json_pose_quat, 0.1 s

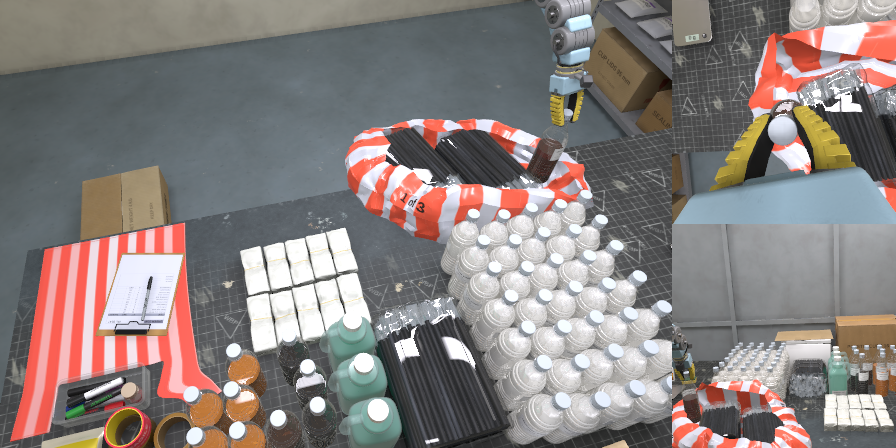R 865 202 298, 42 8 -90, 19 -98 0, 22. Base. Camera 1681 -628 1174, -57 12 -82, 21 98 0
{"arm": {"position": [0.865, 0.202, 0.298], "rotation": [0.022, -0.971, -0.091, -0.219], "gripper": 0.022}, "base": [0.000, 0.000, 0.000]}

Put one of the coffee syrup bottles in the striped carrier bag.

{"arm": {"position": [0.865, 0.201, 0.266], "rotation": [0.021, -0.971, -0.091, -0.219], "gripper": 0.005}}
